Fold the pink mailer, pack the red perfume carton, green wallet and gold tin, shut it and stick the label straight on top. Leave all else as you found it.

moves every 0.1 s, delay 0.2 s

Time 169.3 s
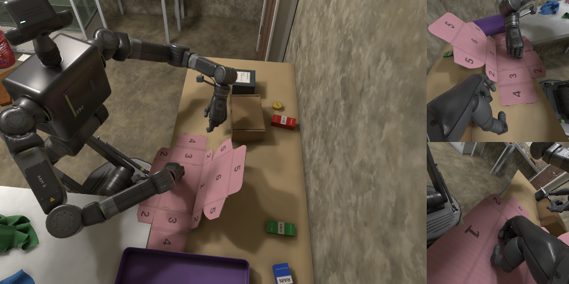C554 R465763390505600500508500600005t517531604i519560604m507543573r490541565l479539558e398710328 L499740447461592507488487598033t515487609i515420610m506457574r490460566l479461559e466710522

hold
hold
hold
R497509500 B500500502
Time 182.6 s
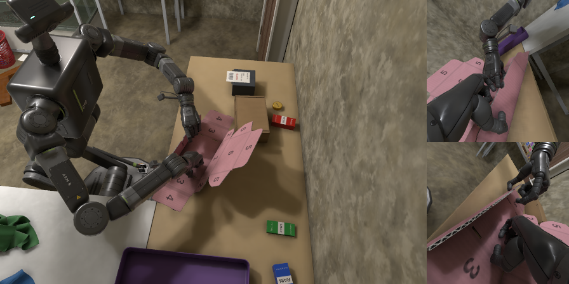C554 R487763403524597496520499598007t517531603i518563604m507543566r490540559l479540553e417708328 L481750435507594467481534592032t516486609i515420610m506457574r490460566l479461559e435722539

Ri499504503m500500503r500500503l500499502 L492491497500489499500
Rm500500503l500499502 L486484502498492499500
Ri499505503m500500503r500499502l500499502 L482478508497500499500t499499499e493491518
Rr500499502 L480474516497507499500
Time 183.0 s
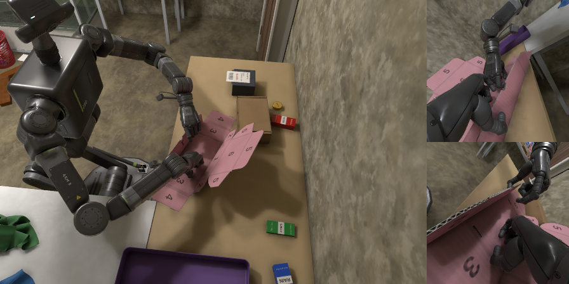C554 R487763403524597496520499598009t516530604i518564604m507544569r490541561l479540555e417708328 L481749435509594468476534591034t515487610i515420610m506457574r490460566l479461559e435722539

Rt501495502l501500502 L478472520497512500500
Rm500500501 L479472523496515500500t500499500
Rr500500501 L481474522497516500500t501500501
Rm500500501 L489482515498511500500
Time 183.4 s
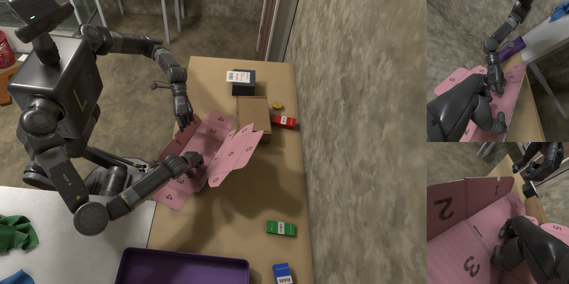C554 R486763403524597496520499598010t516529604i518564604m507544571r491540564l479539558e417708328 L472738441507592462484538591033t514486609i515420610m506457574r490460566l479461559e432717547

hold
hold
hold
Rm500500501
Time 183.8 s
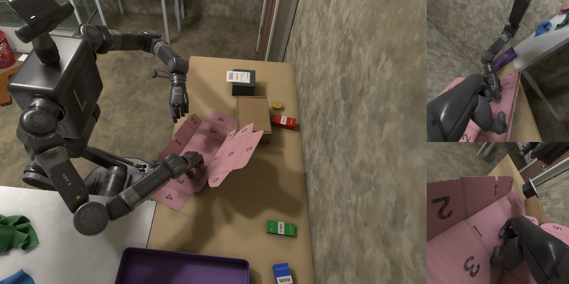C554 R486763403524597496520499598010t516529604i518564604m507543572r491540564l479539558e417708328 L468733446502591460495540591033t515486610i515420610m506457574r490460566l479461559e430713552

Rr499500501
hold
L498500499
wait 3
L514510499508508498500t501498497i501502497
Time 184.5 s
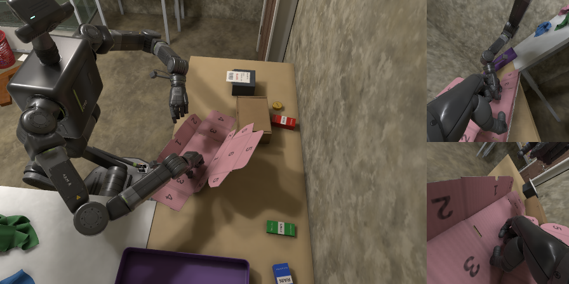C554 R486763403524597496520499598010t516529604i518564604m507543573r490540565l479539558e417708328 L468733445502591460495540591033t515486610i515420610m506457574r490460566l479461559e430713552

L527520497516515495500t502492496i502508497
L535525495521519494500t502488497i502511498
L533525496522519494500t501492500i501505500
L529525497520517495500t500496499i500503499m500500499r500500499l500500499
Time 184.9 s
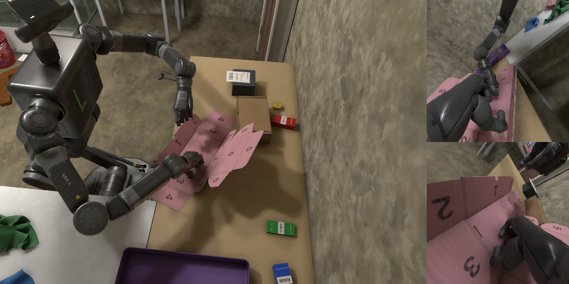C554 R486763403524597496520499598011t516528604i518565604m507543573r490540565l479539558e417708328 L474738445501596472509528596025t516482607i517425608m506457574r490460566l479461559e436713547

L524526498517514496500t500504500i500502500m500499500r501500500l500501500
L515529499510509497500t500501500i500504500r500500501
L507531500505504498500t500498500r500500501l500500501
L501531501
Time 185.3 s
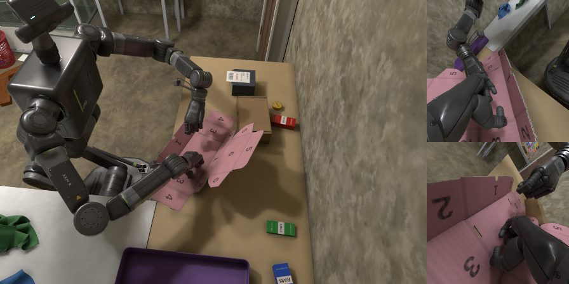C554 R486763403524597496520499598011t516528604i518565604m507543573r490540565l479539558e417708328 L485749445504600496531502595019t517478606i517431607m506456574r490460566l479461559e448709531

L500528500t500497499i500504499m500501499r500500499
L500522500t501491497i502509496m500501497r500500497l501500498
L500517500t500501500i500501500m500501500r500500499l501500500
L500509500t500501501i499496501m500500501r500500501
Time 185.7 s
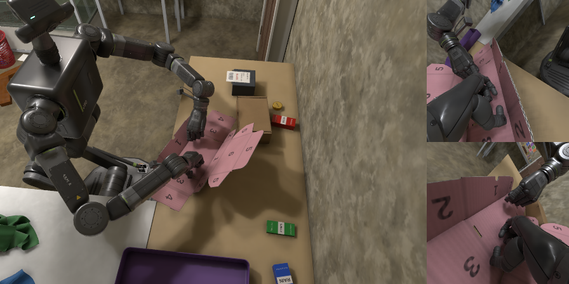C554 R486763403524597496520499598011t516528604i518565604m507543573r490540565l479539558e417708328 L486759445505600499533500594014t517474606i517434608m506456574r490460566l478461560e448713527

L498504500l500500501e500499502
R497508498499496501500 L494504500500496500500t500503502i499493503
R497508497499492501500 L488505499500493501500t500503502i499493504
R497508496499490501500 L483505498500490501500t501503503
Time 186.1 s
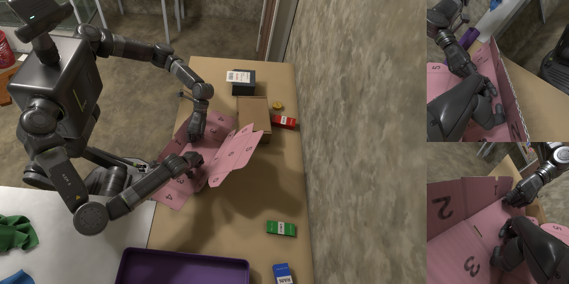C554 R486763403524597496519499598011t516528604i518565605m507543573r490540565l479539558e417708328 L486763445506600498532500595010t517471605i518436605m506457574r490460566l479461560e447714527

R497508496499489500500 L480505496501490501500i498494504
R497508495499489500500 L480505495501490500500i498494504
R498508495499489500500t499497503 L481506495500490501500t504502502i498494504
R499508495499489501500 L481506495500489501500t505502502i499493504
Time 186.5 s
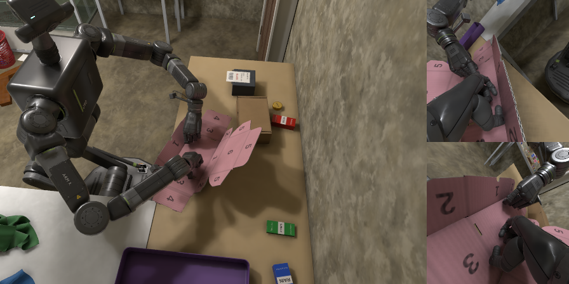C554 R486763402524597499508499600011t518528604i518566605m507543573r490540565l479539558e417708328 L482763444506600498522500598012t514473606i518434606m506457574r490460566l479461560e445715531

R499508496499490501500 L481506494500489501500t506501501
R500508496499490500500 L481506493501489501500
R500508496499490500500 L483506493501490501500t506501501
R500508496 L488506495500493501500t507501501i498493504
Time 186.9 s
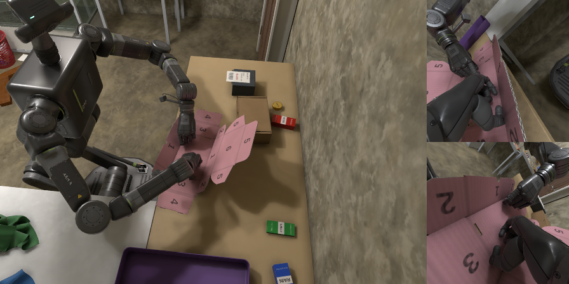C554 R485763401524597502493499600011t518529604i518566605m507543573r490540565l479539558e419708329 L475762442506600499506501600013t515474607i518434607m506457574r490460566l479461560e442716534

hold
R500508498500499500500
hold
Lt507500500
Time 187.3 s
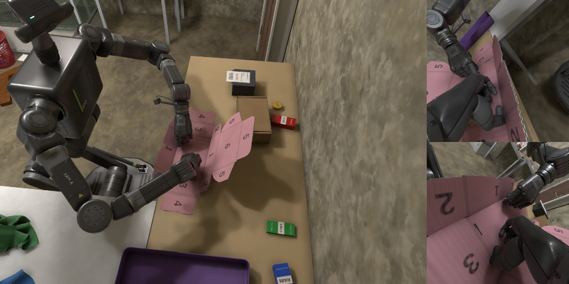C554 R485763401524597504485500599011t517529604i518566605m507543573r490540565l479539558e419708330 L472762440506600499499501600014t516474607i517433608m506457574r490460566l479461560e441718535

R500508498499500501500
Lt508500500
hold
hold
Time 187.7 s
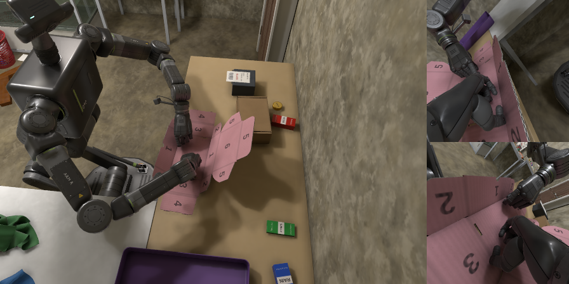C554 R485763401524597504485499599011t517529604i518566605m507543573r490540565l479539558e419708330 L472762440506600499499501600014t516474607i517433608m506457574r490460566l479461560e441718535

Lt508499500
L497500500t504495500i500502502
L499484502t502490500i501509501
R500508498499500501500 L497469501499500497500t500495498i501505498r500500499l500500499
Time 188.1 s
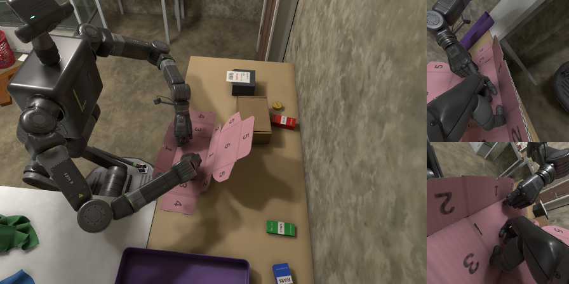C554 R485763401524597504485499599011t517529604i518566605m507543573r490540565l479539558e419708330 L472762440506600499499501600014t517474607i517433608m506457574r490460566l479461560e441718535

R500508498500500505500 L489460497493501486500t500489495i503512493m500500497r500500497l500500497
R500509498501500508500 L476466491488503477500t501485491i503515490l501500497
R500509498501500510500 L467475487486505473500t499504502i499502502m500500501r500500501l500500501
R500509498501500510500 L463487483486506472500t499505504i498496505
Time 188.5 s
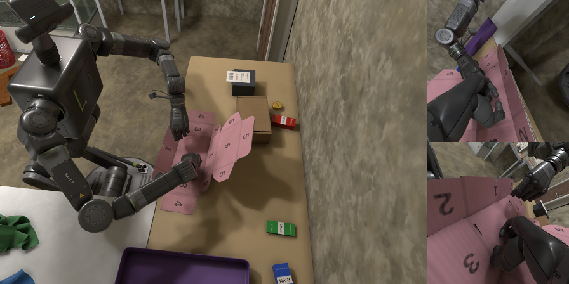C554 R485763401522597505485499599011t517529604i518566605m507543573r490540565l479539558e420708331 L470753440512599496500504600001t518465605i519440606m506457573r490460565l479461559e441715538

R500509498501500510500 L460501479487507472500t499505503i498496504
R500510498501500510500 L461511476488507474500t501495498i501505498m500500499r500500499l500500499
R500510498501500510500 L470518472491505478500t500499501i500499501m499500500r500500501l501500500
R499510499501499508500 L482521471495503482500m500500501
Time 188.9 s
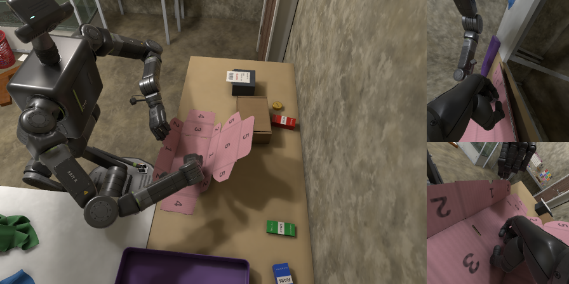C554 R485763401508599507485494599011t517530603i518567606m507543573r490540565l479539558e423709334 L455747432550582473515522596000t518464606i519443607m507457574r490460566l478461559e430723543

R499510499501499505500 L494523470498501488500r500500501l500500501
L503519472500501492500
R499510499501500502500 L511514476
L515504481500500499500
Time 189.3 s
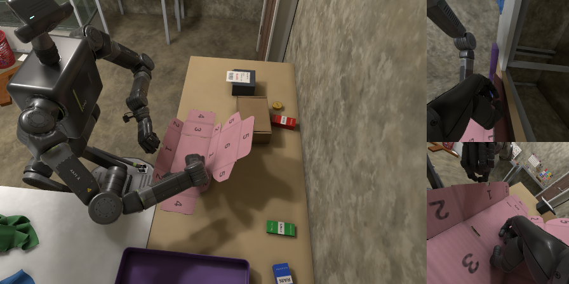C554 R485763401500600508486492599011t517529603i517568607m507543573r490540565l479539558e426709337 L449754420565568466523525594000t518463607i519443608m506457575r490460566l479461560e418738536

L518490489
L521480494499500502500
L525478496499501503500
L529482496499501504500
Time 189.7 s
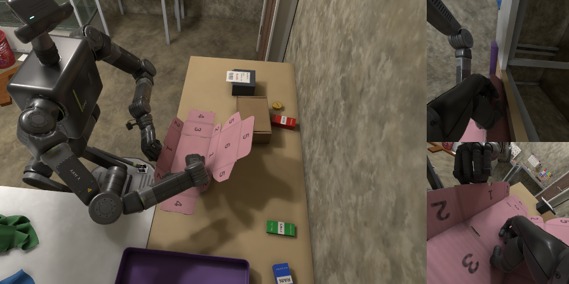C554 R485763401499600508486492599011t517529603i517568607m507543573r490540565l479539558e426709337 L454754413567566466524524594000t518464607i519442608m507457574r490460566l478461560e421740529

L531488496498501505500
L528492496498501505500
L518495498t498499499
L508498499
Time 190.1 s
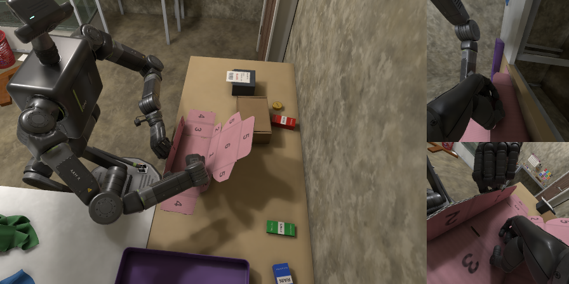C554 R485763401499600508486492599011t517529603i517568607m507543573r490540565l479539558e426709337 L463748412563569464524527593000t519464607i519442608m507457575r490460566l478461560e431733527

Lt497500500
Lt497500500
hold
L509502499500501501500t497501501
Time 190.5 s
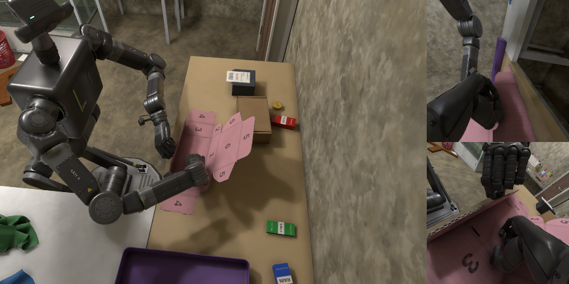C554 R485763401499600508486492599011t517529603i517568607m507543573r490540565l479539558e426709337 L467747411561570463524528593000t519463606i519442608m507457575r490460566l478461560e435730527

L517504498
L522507498t497501501
L520509497
L518510498
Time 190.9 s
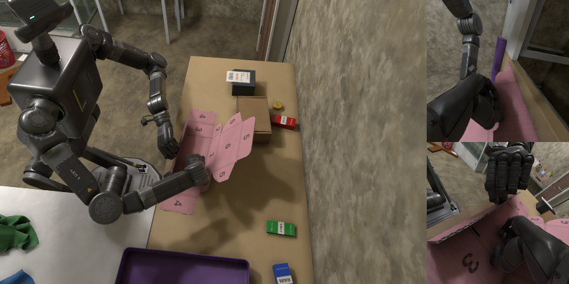C554 R485763401499600508486492599012t517529603i517568607m507543573r490540565l479539558e426709337 L471748410560571463524528593000t518463606i519442608m507457575r490460566l478461560e436729527

L517511498
L512509499
hold
L504505500t500501501
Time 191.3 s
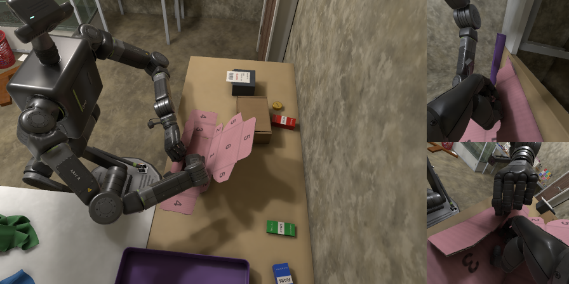C554 R485763401499600508486492599012t516529603i517568607m507543573r490540565l479539558e426709337 L477751409560571463524529593000t516463606i519442608m507457575r490460566l478461560e439727525

hold
Lt501501501
Lt501501501
L503506500t501501501
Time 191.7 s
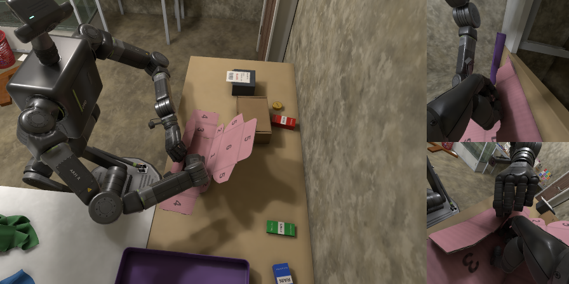C554 R485763401499600508486492599012t516529603i517568607m507543573r490540565l479539558e426709337 L478751409560571463524528593000t516463606i519442608m507457575r490460566l478461560e439726525

L503509500t501501501
L503512500
Lt502501501
hold
Lt504502502
